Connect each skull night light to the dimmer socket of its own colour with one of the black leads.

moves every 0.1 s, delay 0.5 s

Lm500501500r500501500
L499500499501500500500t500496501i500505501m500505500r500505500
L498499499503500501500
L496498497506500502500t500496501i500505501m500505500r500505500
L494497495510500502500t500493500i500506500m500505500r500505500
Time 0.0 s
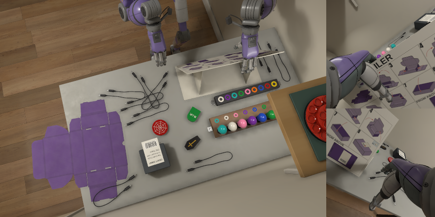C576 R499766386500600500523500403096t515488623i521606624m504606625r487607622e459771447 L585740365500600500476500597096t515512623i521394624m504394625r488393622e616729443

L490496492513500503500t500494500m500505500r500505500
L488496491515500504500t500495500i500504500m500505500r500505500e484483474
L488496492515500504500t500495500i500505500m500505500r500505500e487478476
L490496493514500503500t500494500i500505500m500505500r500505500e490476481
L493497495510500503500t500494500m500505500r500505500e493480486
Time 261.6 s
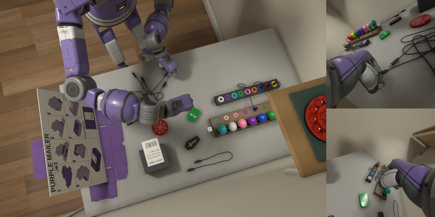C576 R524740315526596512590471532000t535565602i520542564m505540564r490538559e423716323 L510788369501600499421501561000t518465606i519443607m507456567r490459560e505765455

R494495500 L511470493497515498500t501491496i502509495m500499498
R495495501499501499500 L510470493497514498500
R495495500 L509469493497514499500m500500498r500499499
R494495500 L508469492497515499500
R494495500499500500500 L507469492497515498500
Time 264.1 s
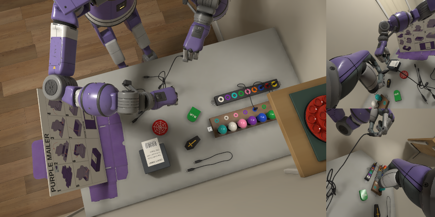C576 R509727316529596503591472529000t535565602i520542564m505540564r490538559e407711322 L525704350496595470541529587000t518464606i518444608m507455563r490457556e554727419

R491493500499501499500 L500483497498508499500
R492494501499500499500 L500494499
R495496501499500500500
L501500500500500500500
hold
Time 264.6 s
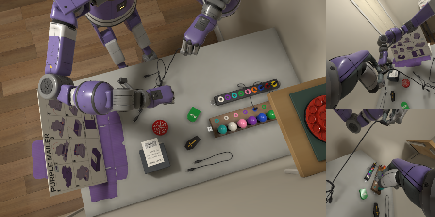C576 R505723316529596501592472529000t535565602i520542564m505540564r490538559e403709322 L524687347491594467563531571000t518464606i518444608m507455563r490457556e558713411

hold
hold
hold
Lt499492496i502510493
hold
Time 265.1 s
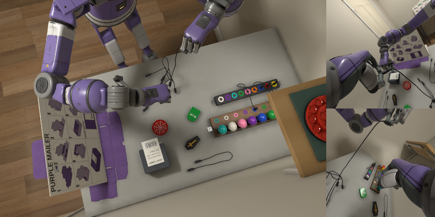C576 R503722316529596500592472529000t535565602i520542564m505540564r490538559e401708322 L524686346490594466565531569000t518464606i518444608m507455563r490457556e558712411

hold
hold
hold
hold
hold
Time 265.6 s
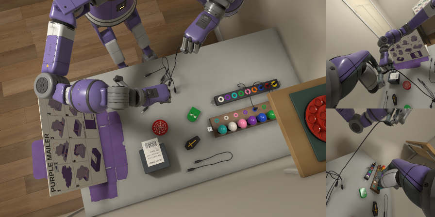C576 R503722316529596500592472529000t535565602i520542564m505540564r490538559e401708322 L524686346490594466565531569000t518464606i518444608m507455563r490457556e558712411

hold
hold
hold
hold
hold
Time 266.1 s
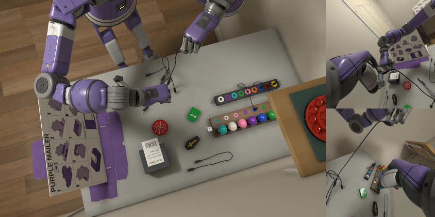C576 R503722316529596500592472529000t535565602i520542564m505540564r490538559e401708322 L524686346490594466565531569000t518464606i519444608m507455563r490457556e558712411

L499500500
L494500497
L488500492
L479500486
L472500482
L469500480
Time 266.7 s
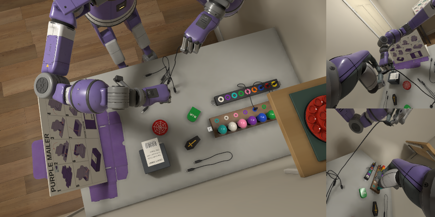C576 R503722316529596500592472529000t535565602i520542564m505540564r490538559e401708322 L524686346490594466565531569000t518464606i519444608m507455563r490457556e558712411

L471499481
L477500485
L484500490e496495493
L492500495e502494500
L498499498e505495503
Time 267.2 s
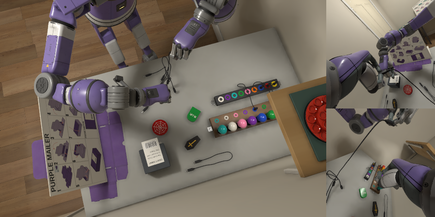C576 R503722316529596500592472529000t535565602i520542564m505540564r490538559e401708322 L512686339491594467565531569000t518464606i519444608m507455563r490457556e553710403

Le504497503
L501500501
L505497504
L512495508
L521492514
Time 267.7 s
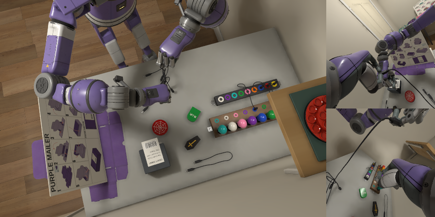C576 R503722316529596500592472529000t535565602i520542564m505540564r490538559e401708322 L505686334491594466565531569000t518464606i519444608m507455563r490457556e551707400

L527489518
L530487520
L529488519
L524491515
L516494510
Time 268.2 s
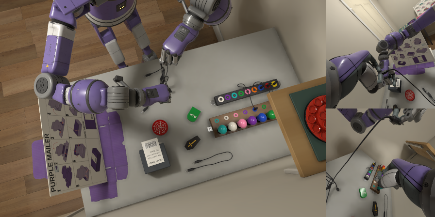C576 R503722316529596500592472529000t535565602i520542564m505540564r490538559e401708322 L510684337490594466565531569000t518464606i519444608m507455563r490457556e554707403

L508497505t500492497i502511492
hold
hold
Lt502491495i496508494
hold
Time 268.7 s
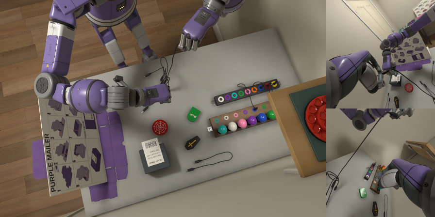C576 R503722316529596500592472529000t535565602i520542564m505540564r490538559e401708322 L523679346490594466565532569000t518464606i519444608m507455563r490457556e560704410

hold
Lt504490495
hold
hold
hold
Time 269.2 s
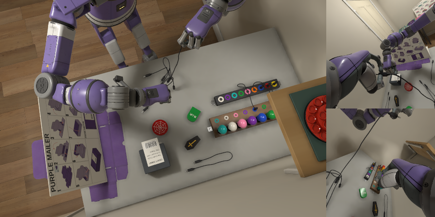C576 R503722316529596500592472529000t535565602i520542564m505540564r490538559e401708322 L524678346490594466565532569000t516465608i522446607m507455563r490457556e561704411

hold
hold
hold
hold
Li500508495
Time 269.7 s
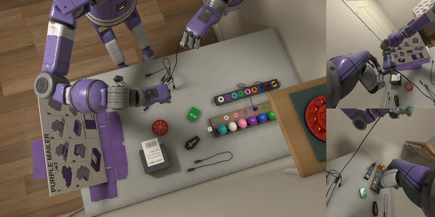C576 R503722316529596500592472529000t535565602i520542564m505540564r490538559e401708322 L524678346490594466565531569000t518466608i520445607m507455563r490457556e561704411

R500501501
R499502504
R497505509
R494510516500500501500
R493514523499501502500e487500503
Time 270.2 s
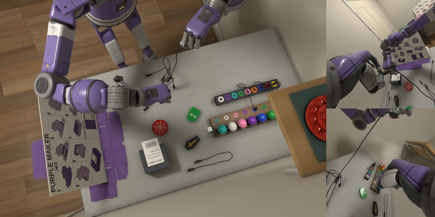C576 R503722316529596500592472529000t535565602i520542564m505540564r490538559e401708322 L524678346490594466565531569000t518466607i520445607m507455563r490457556e561704411

R492516528499501503500
R491517531499500503500
R491518532499500503500
R492517531499501504500
R493518532498501505500
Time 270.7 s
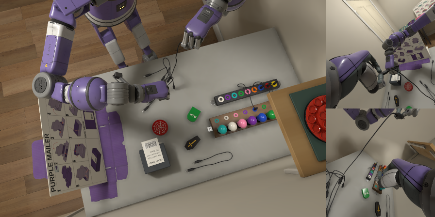C576 R501726322528596499592474529000t535565602i520542564m505540564r490538559e397709323 L524678346490594466565531569000t518465607i519445607m507455563r490457556e561704411

R494517531498501505500
R495517531498501506500
R496517531497502507500 Lt502489494
R499516531497502508500
R501516530497502508500
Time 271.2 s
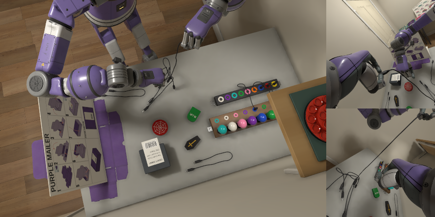C576 R497735339521598496594481528000t535565602i520542564m505540564r490538559e393711325 L524678346490594466565531569000t518465607i519445607m507455563r490457556e561704410

R504516528496502509500 Lt502490495
R507517526496502510500
R512518523496502510500
R516520519496502509500
R519523514497501507500
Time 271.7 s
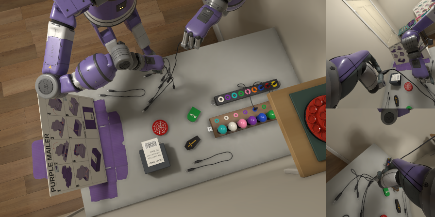C576 R495744355508599491597494525000t535565602i520542564m505540564r490538559e401716325 L524678346490594466565531569000t519465607i519445608m507455563r490457556e561704410

R519528510498501505500
R514533505
R508536502500500500500e498513508 L500498500
R504537500 L502493499
R502537499 L505488498
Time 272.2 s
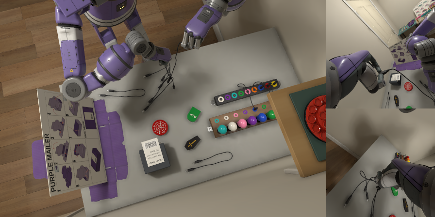C576 R501754366491598484597512522000t535565602i520542564m505540564r490538559e423723326 L524678346490594466565531569000t519465607i519445608m507455563r490457556e561704410

R501538499 L509483497
R501536498 L509482497
R500532498 L507486498
R500526499r501499500 L504491499
R500517500
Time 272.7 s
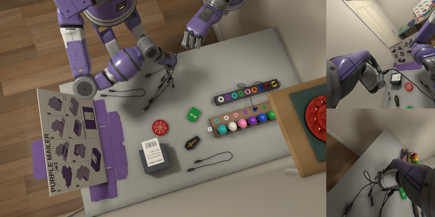C576 R505773367489598483597514521000t535565602i520542564m505540564r490538559e424731331 L525676346490594466565531569000t519465607i519445608m507455563r490457556e561702410

R500508500
R500504500 L501500500
hold
hold
R500499500 Lt500490495
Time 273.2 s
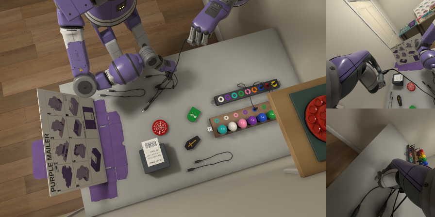C576 R506788367489598483597514521000t535565602i520542564m505540564r490538559e421737335 L528669345490594466565531569000t519465607i519445608m507455563r490457556e561696408

hold
hold
hold
hold
hold
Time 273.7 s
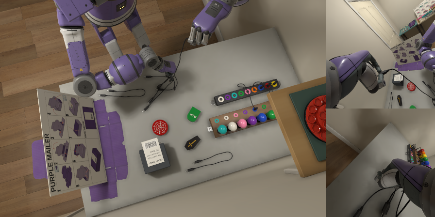C576 R506789367490598483597514521000t535565602i520542564m505540564r491537559e421737336 L528669345490594466565531569000t519465607i519445608m507455563r490457556e561696409

hold
hold
hold
hold
hold
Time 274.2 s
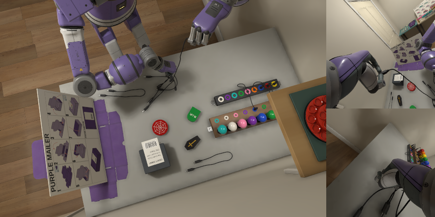C576 R506789367490598483597514521000t535565602i520542564m505540564r491537559e420737336 L528670345490594466565531569000t518465607i519444608m507455563r490457556e561696409

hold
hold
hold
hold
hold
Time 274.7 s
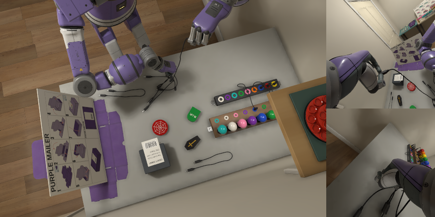C576 R506789367490598483597514521000t535565602i520542564m505540564r491537559e420737336 L528670345490594466565531569000t518465607i519444608m507455563r490457556e561696409

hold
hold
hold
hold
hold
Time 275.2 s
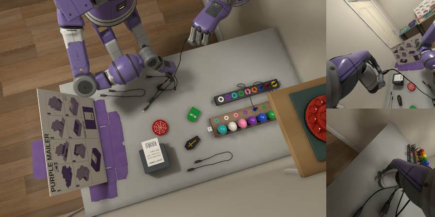C576 R506789367490598483597514521000t535565602i520542564m505540564r491537559e420737336 L528670345490594466565531569000t518464607i519444608m507455563r490457556e561696409

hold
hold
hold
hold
Rt505491508
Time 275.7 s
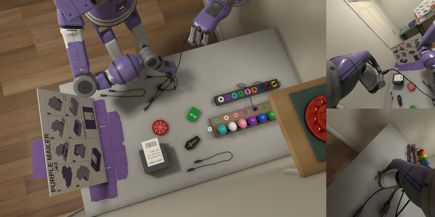C576 R506789367490598483597514521000t535565602i520542564m505540564r491537559e420737336 L528670345490594466565531569000t518464607i519444608m507455563r490457556e561696409

Rt506486510
Rt507486509
Rt507485508
Rt507484506
Rt507484505
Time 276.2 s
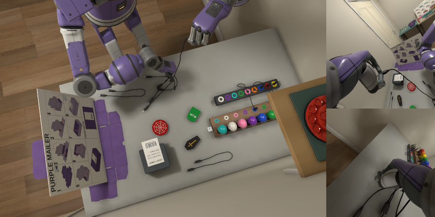C576 R506789367490598483597514521000t535564603i520542564m505540564r491537559e420737336 L528670345490594466565531569000t518464607i519444608m507455563r490457556e561696409

Rt506486503
Rt505488502
Rt505490500
Rt504493499
Rt504494499
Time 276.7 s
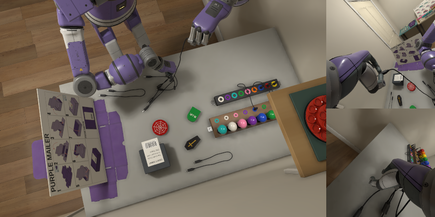C576 R506789367490598483597514521000t547540617i520542564m505540564r491537559e420737336 L528670345490594466565531569000t518464607i519444608m507455563r490457556e561696409

Rt504494499
Rt504494499
Rt504494499
Rt504497499
Rt501514499
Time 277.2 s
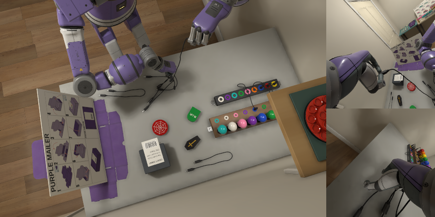C576 R506789367490598483597514521001t554525617i520542564m505540564r491537559e420737336 L528670345490594466565531569000t518464607i519444608m507455563r490457556e561696409

Rt501514499
Rt500514499
Rt500514498
Rt499514497
Rt499514497
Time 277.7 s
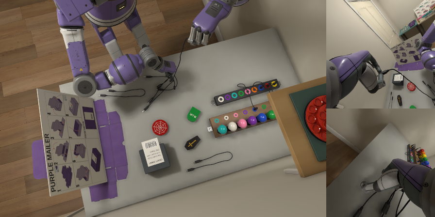C576 R506789367490598483597514521005t560521616i520542564m505540564r491537559e420737336 L528670345490594466565531569000t518464607i519444608m507455563r490457556e561696409

Rt498514496
Rt497514496
Rt497514495
Rt496514494
Rt496513494
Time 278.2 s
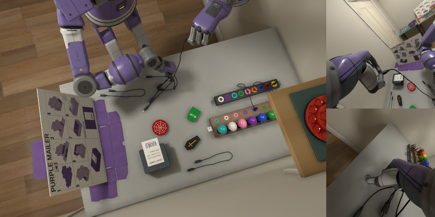C576 R506789367490598483597514521000t559544613i520542564m505540564r491537559e420737336 L528670345490594466565531569000t518464607i519444608m507455563r490457556e561696409

Rt496511494
R500501500502500500500t496508495
R499501500504500499500t497505496 L501501500
R498502500506500498500t497504497 L502503500
R498504500509501498500t497503497 L503505500
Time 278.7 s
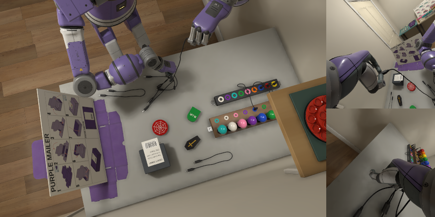C576 R506789367490598483597514521000t554565606i520542564m505540564r491537559e420737336 L528670345490594466565531569000t518464607i519444608m507455563r490457556e561696409

R498505500512501498500t497503497 L505506500
R497505500513501497500t497503497 L506507501
R496505501514500496500t497502497 L505507501
R496506501514501497500t497502497 L505507500
R496506501514501497500 L505507500
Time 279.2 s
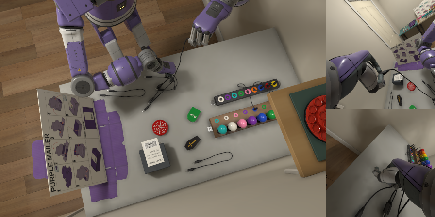C576 R505790367492599492597510522000t549575600i520542564m505540564r491537559e417737335 L529671345490594466565531569000t518464607i519444608m507455563r490457556e561697409

R496506501513501497500t498502498 L506508501
R496507500513501497500t498502499 L506508501
R497507500513500497500 L506507500
R498509500512500497500t498501499i501500500 L506507500
R498510500510501498500e498501501 L506507500
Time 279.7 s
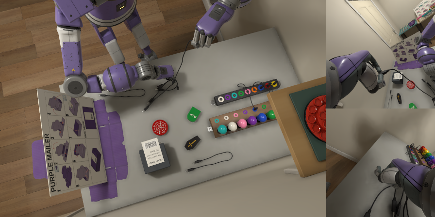C576 R504793368497599517598499522000t545577595i520542564m505540564r491537559e410736335 L532674345490594466565532569000t518464607i519444608m507455563r490457556e562700411

R499509500t498501499 L504506501
R500506500t498501499 L502503500
R500504501500500499500 L501501500
Rt498501499
Rt498501499
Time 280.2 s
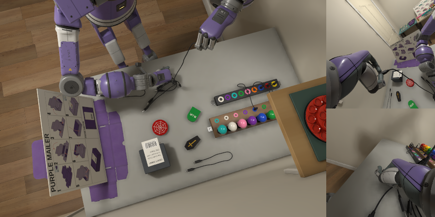C576 R502797369502593538598490519000t543578595i520542564m505540564r491537559e407736336 L535679345490594467565531569000t518464607i519444608m507455563r490457556e562703413

hold
Rt498501499
Rt498501499
hold
Rt498501498
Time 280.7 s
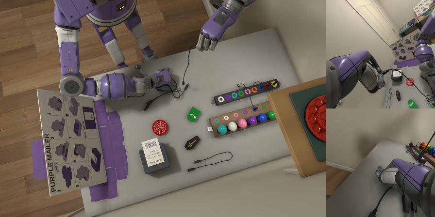C576 R502799369504592539598488519000t542579594i520542564m505540564r491537559e407737336 L536679345490594466565531569000t518464607i519444608m507455563r490457556e563704414

hold
Rt498502498
Rt498502498
hold
hold
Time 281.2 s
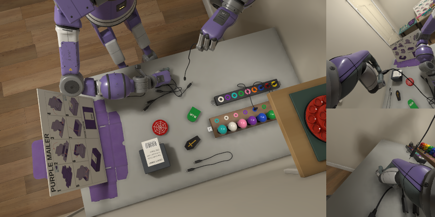C576 R502799369504592539598488519000t541579593i520542564m505540564r491537559e407737336 L536679345490594466565531569000t518464607i519444608m507455563r490457556e563704414

hold
Rt498502498
hold
hold
hold
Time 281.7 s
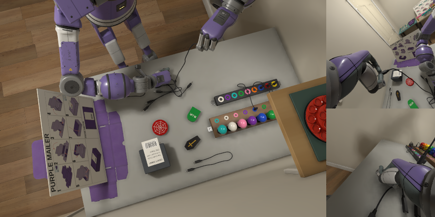C576 R502799369504592539598488519000t540580591i520542564m505540564r491537559e407737336 L536679345490594466565531569000t518464607i519444608m507455563r490457556e563704414

Lt499491496
hold
hold
hold
hold
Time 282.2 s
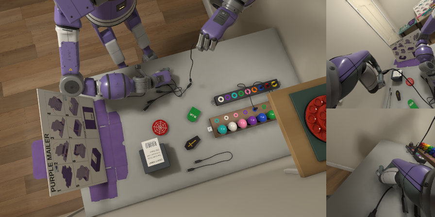C576 R502799369504592539598488519000t540580591i520542564m505540564r491537559e407737336 L536679345490594466565531569000t518464607i519444608m507455563r490457556e563704414

hold
hold
hold
hold
hold
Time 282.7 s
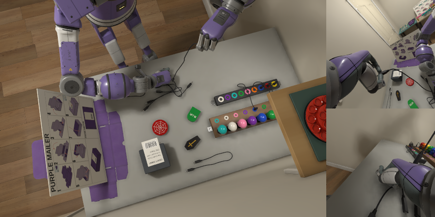C576 R502799369504592539598488519000t540580591i520542564m505540564r491537559e407737336 L536679345490594466565531569000t518464607i519444608m507455563r490457556e563704414

hold
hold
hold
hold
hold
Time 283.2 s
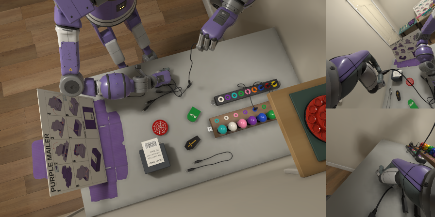C576 R502799369504592539598488519000t540580591i520542564m505540564r491537559e407737336 L536679345490594466565531569000t518464607i519444608m507455563r490457556e563704414

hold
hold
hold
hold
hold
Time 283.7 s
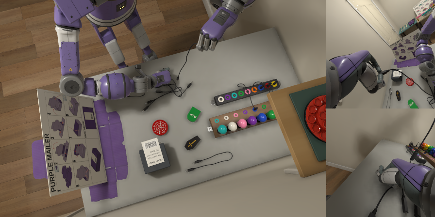C576 R502799369504592539598488519000t540580591i520542564m505540564r491537559e407737336 L536679345490594466565531569000t518464607i519444608m507455563r490457556e563704414

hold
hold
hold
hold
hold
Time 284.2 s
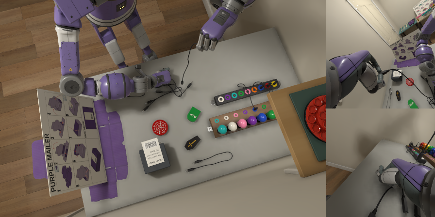C576 R502799369504592539598488519000t540580591i520542564m505540564r491537559e407737336 L536679345490594466565531569000t518464607i519444608m507455563r490457556e563704414

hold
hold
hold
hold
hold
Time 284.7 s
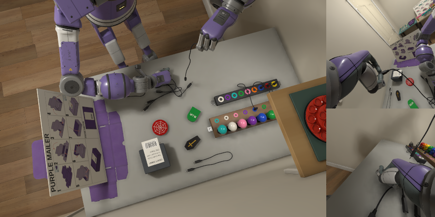C576 R502799369504592539598488519000t540580591i520542564m505540564r491537559e407737336 L536679345490594466565531569000t518464607i519444608m507455563r490457556e563704414

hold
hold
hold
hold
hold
